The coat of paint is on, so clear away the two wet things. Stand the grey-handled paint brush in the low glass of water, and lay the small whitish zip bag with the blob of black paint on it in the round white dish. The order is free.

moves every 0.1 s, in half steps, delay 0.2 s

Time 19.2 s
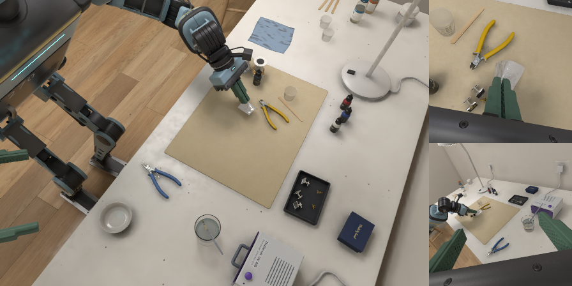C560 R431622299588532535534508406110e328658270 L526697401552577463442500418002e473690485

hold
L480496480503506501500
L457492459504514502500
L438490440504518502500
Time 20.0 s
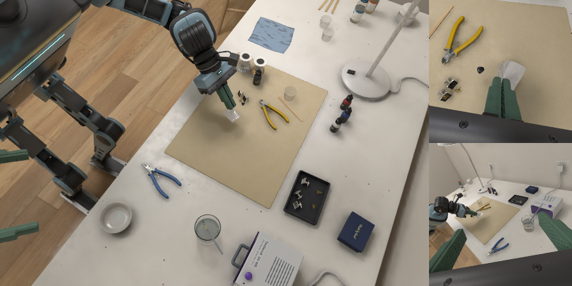C560 R431622299588532535534508406110e328658270 L509694385543580458429501430002e475691473

L423490421501522502500
L426492421501522502500e513482439
L426492421501522502500e513476442
L426492424500522500500
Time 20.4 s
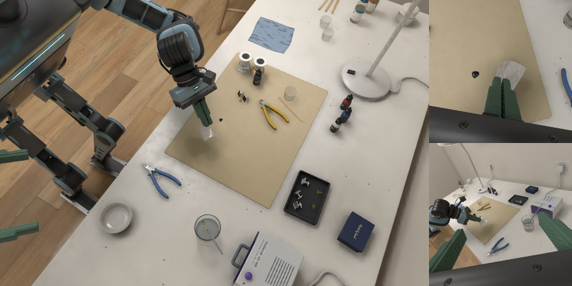C560 R431622299588532535534508406110e328658270 L492692367534581452418501443002e477689458

L424496422500522500500
L427498423500520500500
L427500423498520501500
L424504422498520501500
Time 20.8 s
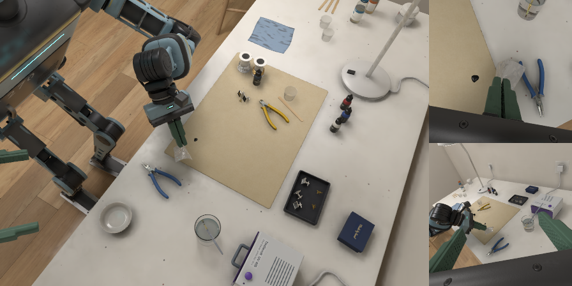C560 R431622299588532535534508406110e327657270 L477690352527581448410501456002e476687442

L424504425497518499500
L424508425497518499500
L425512427497518499500
L425514427497518499500
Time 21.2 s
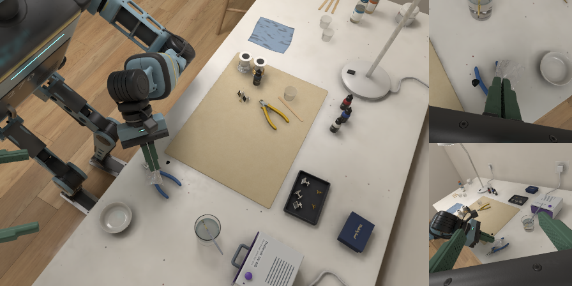C560 R431622299588532535534508406110e327657270 L459691334518580443404500471002e471687427

L430516431497518499500
L444514446497514499500
L460512464498508501500
L479506482500504500500
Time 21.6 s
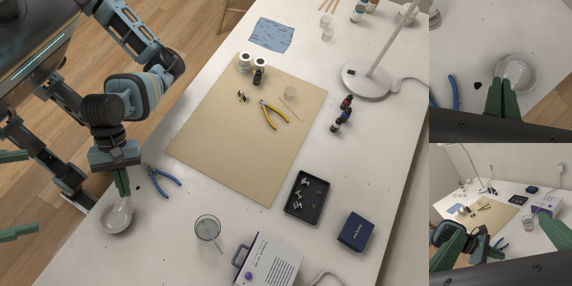C560 R431622299588532535534508406110e327657270 L443695319511579440401501483002e464686415

hold
hold
hold
hold
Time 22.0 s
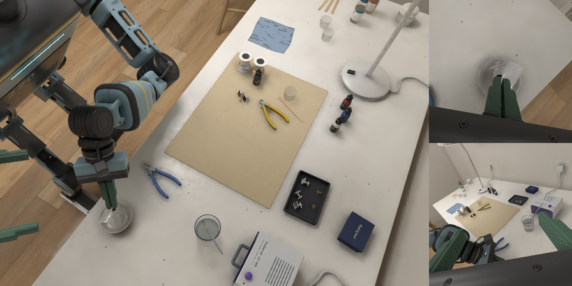C560 R431622299588532535534508406110e327657270 L441695317510579440401501485002e462686413

L501522497498500501500
L500540496
L500544496
L500538496
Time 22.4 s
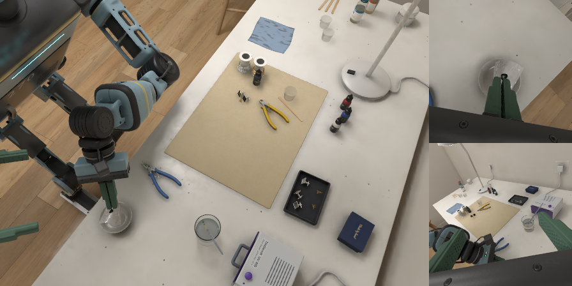C560 R431622299588532535534508406110e327658270 L441700316509579439401500485002e462688415

L501528497
L499518498
L499512498
hold
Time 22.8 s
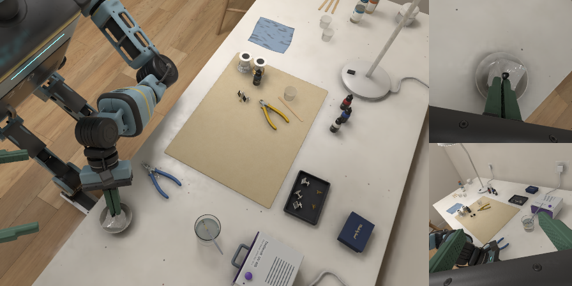C560 R431622299588532535534508406110e327657270 L441706315509579439401500485002e461691416

L500504500
hold
L500504500500500500500
hold
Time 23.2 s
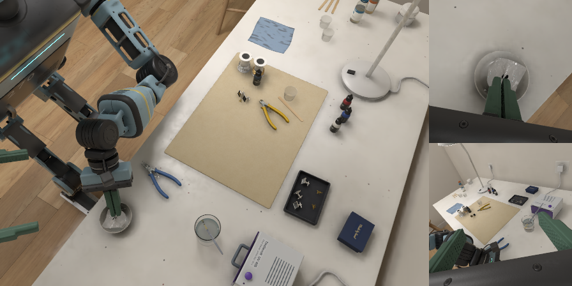C560 R431622299588532535534508406110e327658270 L441706315509579439401500485002e461691416

L500504500500500500521
hold
hold
L500492504
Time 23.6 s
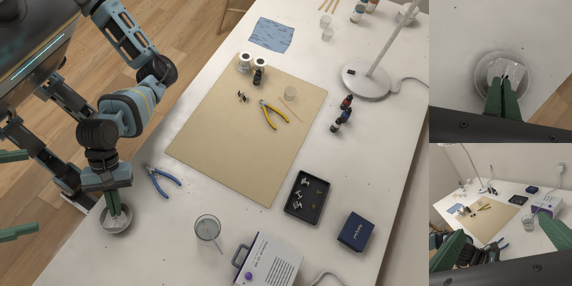C560 R431622299588532535534508406110e327658270 L440706315510578438401500485015e461691417

L498472511
L498448515
L497434521501500502540
L496428524501500502540
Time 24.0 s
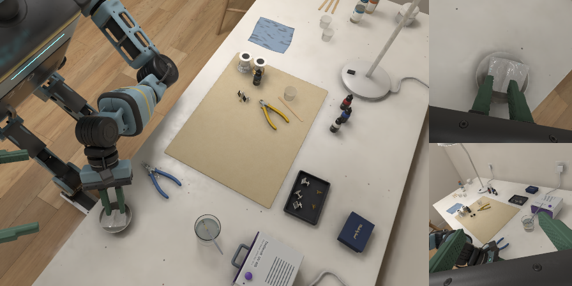C560 R431622299588532535534508406110e327658270 L440700317510578439401500485023e462689416

L495430522500500500539
L495450515e505484490
L499480506e498496494
hold
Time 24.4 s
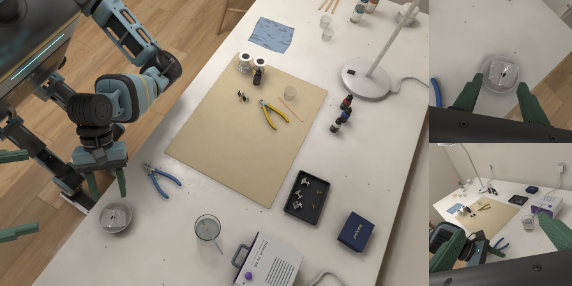C560 R431622299588532535534508406110e327658270 L440687322509578439401500485070e465684414

hold
hold
hold
hold
hold
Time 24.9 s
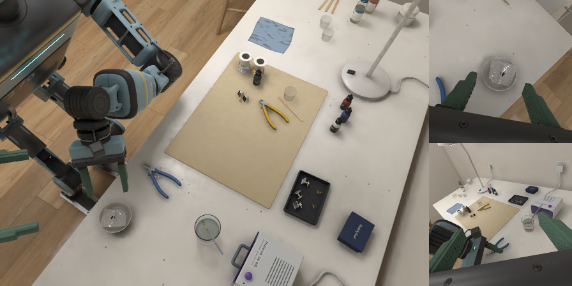C560 R431622299588532535534508406110e327658270 L440686322509579439401500485070e464684414

hold
hold
hold
hold
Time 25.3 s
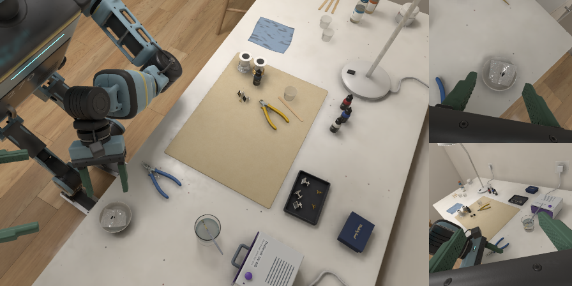C560 R431622299588532535534508406110e327658270 L440686322509579439401500485070e464684414

hold
hold
hold
hold
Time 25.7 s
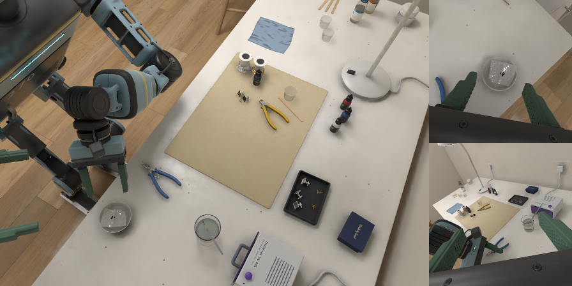C560 R431622299588532535534508406110e327658270 L440686322509579439401500485070e464684414

hold
hold
hold
hold
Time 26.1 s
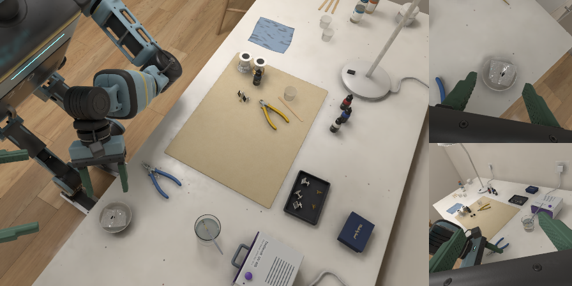C560 R431622299588532535534508406110e327658270 L440686322509579439401500485070e464684414

done
